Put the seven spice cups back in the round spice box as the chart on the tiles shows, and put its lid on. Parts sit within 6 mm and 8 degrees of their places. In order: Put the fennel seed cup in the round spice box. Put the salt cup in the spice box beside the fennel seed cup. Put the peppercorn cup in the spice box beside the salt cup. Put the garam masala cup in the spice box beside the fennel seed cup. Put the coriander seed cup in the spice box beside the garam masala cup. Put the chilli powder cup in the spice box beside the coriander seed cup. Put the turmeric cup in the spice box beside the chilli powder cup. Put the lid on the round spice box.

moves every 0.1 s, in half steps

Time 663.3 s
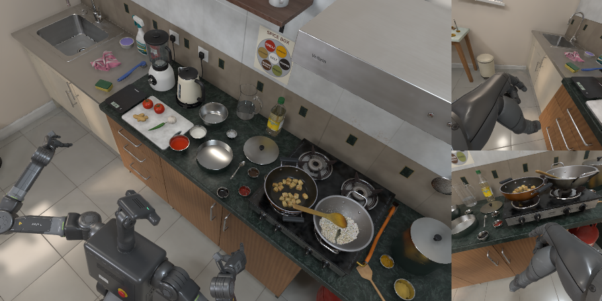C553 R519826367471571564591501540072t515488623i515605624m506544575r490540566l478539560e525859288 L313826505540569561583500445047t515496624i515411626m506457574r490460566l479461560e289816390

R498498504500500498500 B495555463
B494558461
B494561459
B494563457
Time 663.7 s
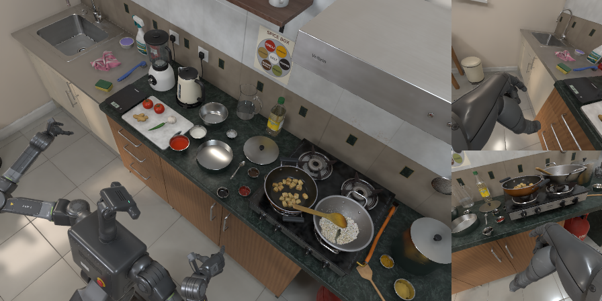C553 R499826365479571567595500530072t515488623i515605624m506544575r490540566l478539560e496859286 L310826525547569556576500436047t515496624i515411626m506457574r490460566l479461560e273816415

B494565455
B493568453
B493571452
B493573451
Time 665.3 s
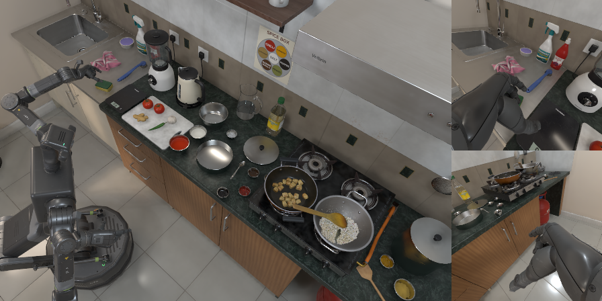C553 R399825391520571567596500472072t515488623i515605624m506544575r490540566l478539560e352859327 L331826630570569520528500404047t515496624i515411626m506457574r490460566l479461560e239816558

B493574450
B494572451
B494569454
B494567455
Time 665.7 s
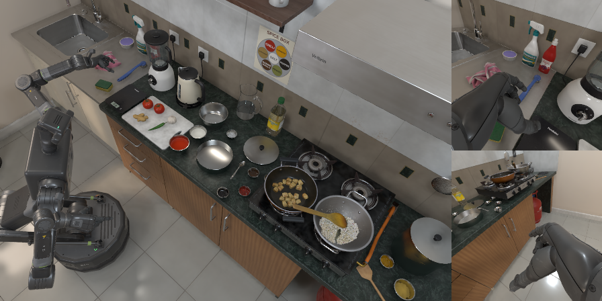C553 R378825407530571564591499458072t515488623i515605624m506544575r490540566l478539560e323859349 L345827652572569510514500401047t515496624i515411626m506457574r490460566l479461560e244816594

B494565456
B494562457
B494559460
B494557461
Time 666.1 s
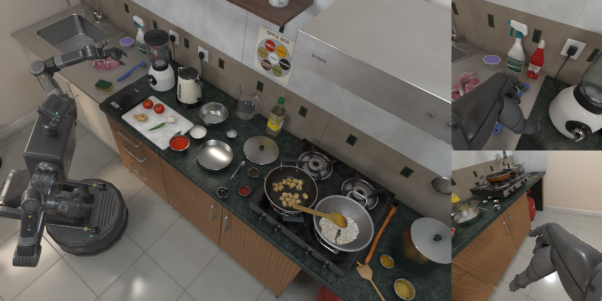C553 R362825421537571560585500447072t515488623i515605624m506544575r490540566l478539560e300859371 L360827669573569501501500400047t515496624i515411626m506457574r490460566l479461560e252816624

B494554464
R502500498 B495550466
B495546469
B496542472
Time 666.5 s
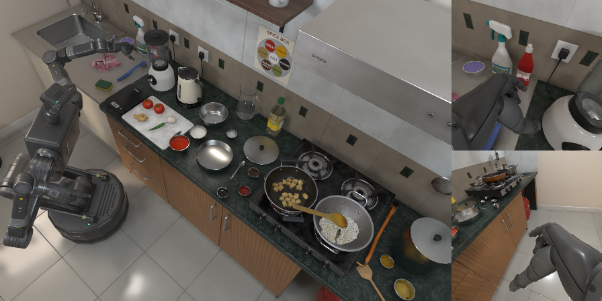C553 R351825435543571555579499439072t515488623i515605624m506544575r490540566l478539560e284859391 L373827682572569493491500400047t515496624i515411626m506457574r490460566l479461560e261816648

B496539474
B496534476
B496530479
B497526482
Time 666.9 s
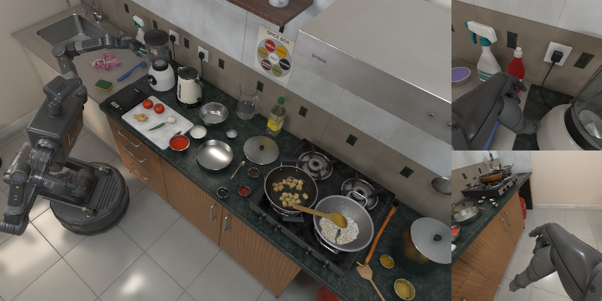C553 R344825445547571552575500434072t515488623i515605624m506544575r490540566l478539560e274859406 L383827690572569488484500401047t515496624i515411626m506457574r490460566l479461560e269816663

B498521486
B498517489
B498512492
B499508494
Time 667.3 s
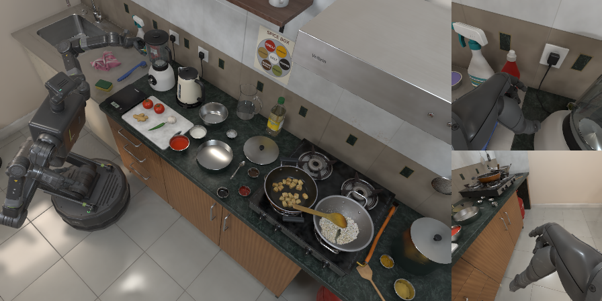C553 R341825451549571551573500431072t515488623i515605624m506544575r490540566l478539560e270859414 L389827694571569486481500402047t515496624i515411626m506457574r490460566l479461560e274816671

hold
hold
hold
hold
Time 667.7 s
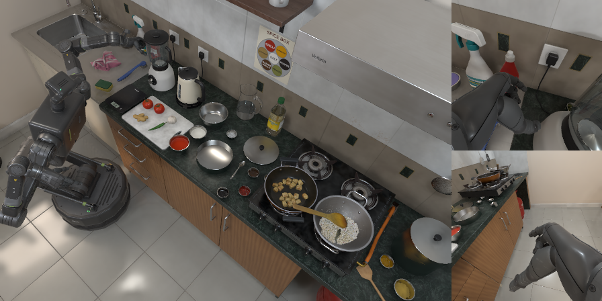C553 R340826451549571551572500431072t515488623i515605624m506544575r490540566l478539560e269859415 L389826693571569486480500402047t515496624i515411626m506457574r490460566l479461560e274816672

hold
hold
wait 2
L521506510498498496500
L542514522497494492500
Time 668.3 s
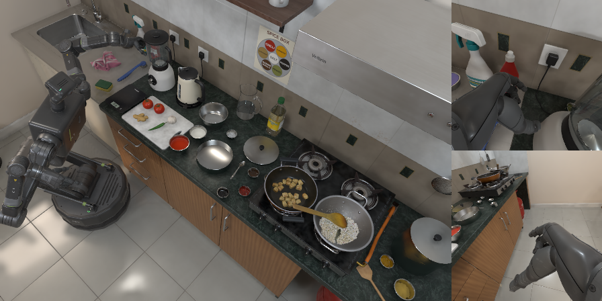C553 R340825451549571551572500431072t515488623i515605624m506544575r490540566l478539560e269859415 L390827694572568486481500402048t515496624i515411626m506457574r490460566l479461560e275816672

L567524534495492488500
L579528535495492486500
L582532527493496487500
L579532518493500489500
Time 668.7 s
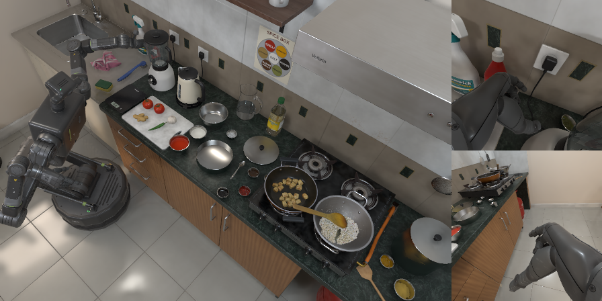C553 R340825451549571551572500431072t515488623i515605624m506544575r490540566l478539560e269859415 L405832701578561486485497401048t515496624i515411626m506457574r490460566l479461560e287819677

L573526510493504491500
L570524504493508493500
L564524497492512495500
L559526495494514496500
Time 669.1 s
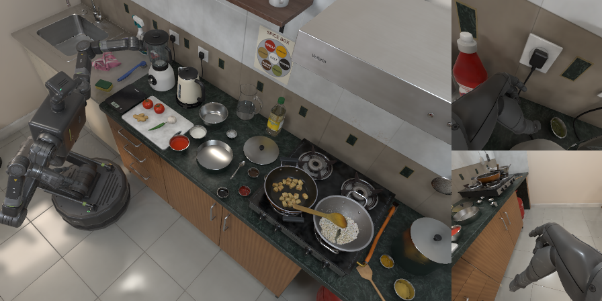C553 R340825451549571551572500431072t515488623i515605624m506544575r490540566l478539560e269859415 L419837702580556479479492402048t515496624i515411626m506457574r490460566l479461560e298822680

L553524492496518496500
L549524490498520496500
L547522486498524498500
L547518484498526500500
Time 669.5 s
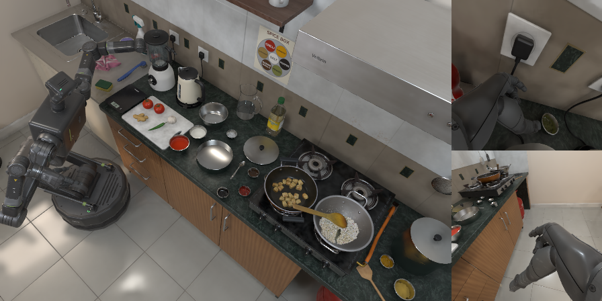C553 R340825451549571551572500431072t515488623i515605624m506544575r490540566l478539560e269859415 L429843699577554466465491407048t515496624i515411626m506457574r490460566l479461560e306824681

L546516482500530502500
L546516480500532502500
L544518478500532502500
L542518473500532502500
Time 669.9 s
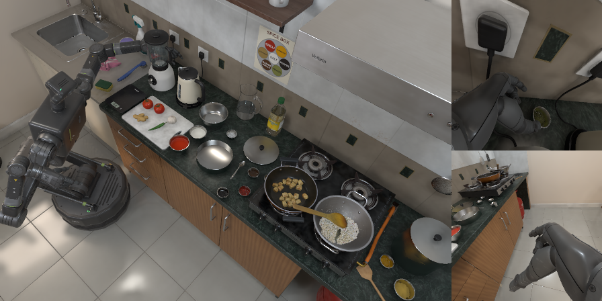C553 R340825451549571551572500431072t515488623i515605624m506544575r490540566l478539560e269859415 L438846695567554450447489416048t515496624i515411626m506457574r490460566l479461560e316827680

L536518473500530502500
L530518472500524502500
L522518478502518502500
L515512483502512500500
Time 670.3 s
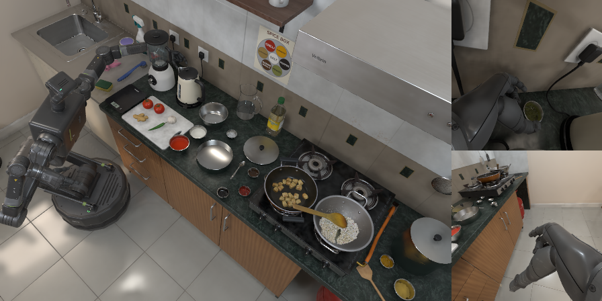C553 R340826451549571551572500431072t515488623i515605624m506544575r490540566l478539560e269859415 L444851690557555439433489427048t515496624i515411626m506457574r490460566l479461560e325830679

L507506493
L502500496500502500500
hold
hold
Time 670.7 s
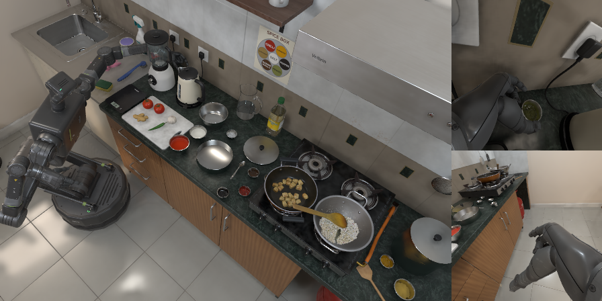C553 R340826451549571551572500431072t515488623i515605624m506544575r490540566l478539560e269859415 L445852689555556438431489429048t515496624i515411626m506457574r490460566l479461560e327830679

L498498500
hold
hold
hold
hold
L498496498
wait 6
L498498498
hold
hold
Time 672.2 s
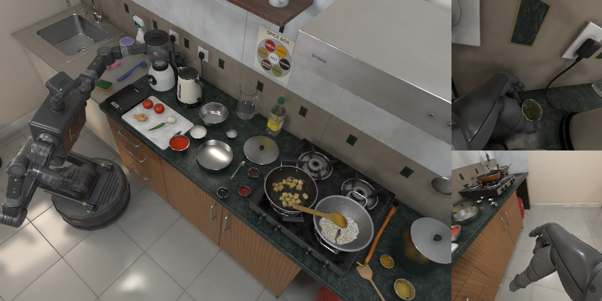C553 R340826451549571551572500431072t515488623i515605624m506544575r490540566l478539560e269859415 L445852689555556438431489429048t515496624i515411626m506457574r490460566l479461560e326830679

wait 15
L509508493500506500500
L515518487502512500500
L522530482504516498500
L519534484504516498500
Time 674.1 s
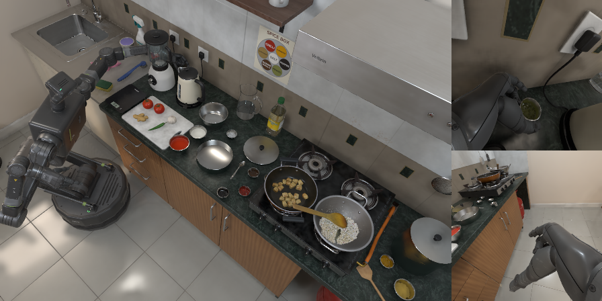C553 R340826451549571551572500431072t515488623i515605624m506544575r490540566l478539560e269859415 L447855686551556435426490433048t515496624i515411626m506457574r490460566l479461560e330831678

L517536487506516497500
L515536491508516495500
L512534495510512495500
L510530495510510495500
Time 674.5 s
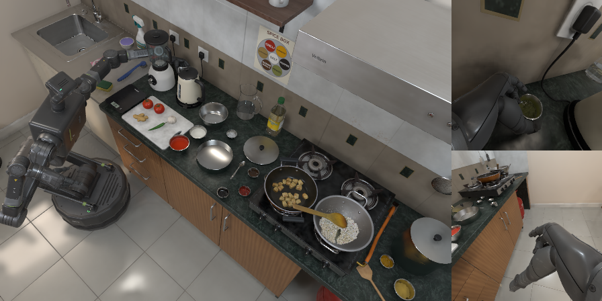C553 R340826451549571551572500431072t515488623i515605624m506544575r490540566l478539560e269859415 L450863685545558433419495441048t515496624i515411626m506457574r490460566l479461560e335834676

L506522497508508497500
L502514496506506498500
L500508498506504498500
L502506498
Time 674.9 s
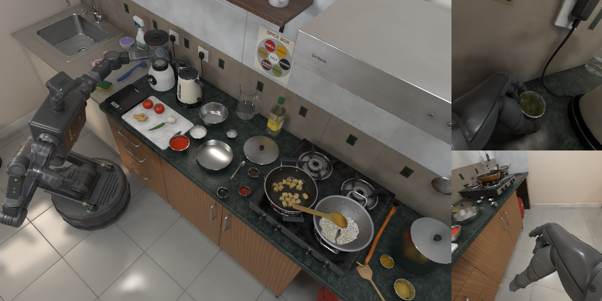C553 R340826451549571551572500431072t515488623i515605624m506544575r490540566l478539560e269859415 L451867684543561434417499445048t515496624i515411626m506457574r490460566l479461560e337836676

L502504498
hold
hold
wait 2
Lt500495500i500504500
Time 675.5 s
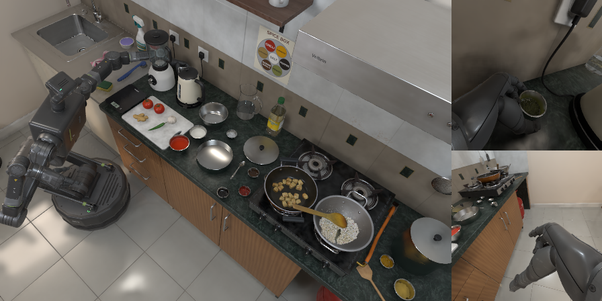C553 R340826451549571551572500431072t515488623i515605624m506544575r490540566l478539560e269859415 L452868684543561434416500445047t515496624i515411626m506457574r490460566l479461560e337836675

hold
Lt500495500i500504500
Lt500495500i500504500
Li500504500
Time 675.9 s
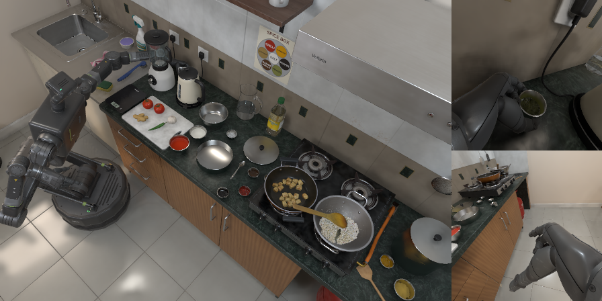C553 R340826451549571551572500431072t515488623i515605624m506544575r490540566l478539560e269859415 L452868684543561434416500445038t515489624i515417626m506457574r490460566l479461560e337836675

Lt500496500i500504500
Lt500497500i500504500
Lt499500500i500501500
Lt500496500i500505500m500500499r500500499l500500499
Lt501491499i501509499m500500497r500500497l501500497
L498494500t501489499i501511499
L496486500498498502500t501489499m500500497r500500497l501500497
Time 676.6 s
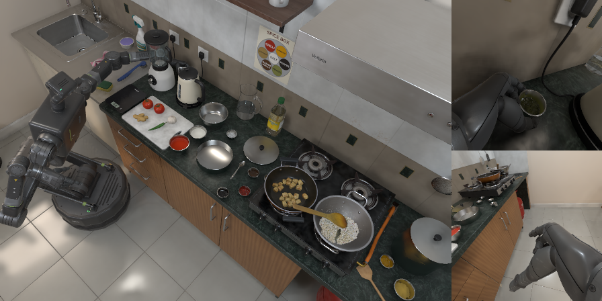C553 R340826451549571551572500431072t515488623i515605624m506544575r490540566l478539560e269859415 L452868684543561434416500445034t515487624i515420626m506457572r490460564l479461557e337836675

L494476500494494502500t501487499i501512499m500500497r500500497
L490468501490492503500m500500497r500500497l500500498
L486462503490488505500m500500497r500500497l500500498
L483454507490486505500
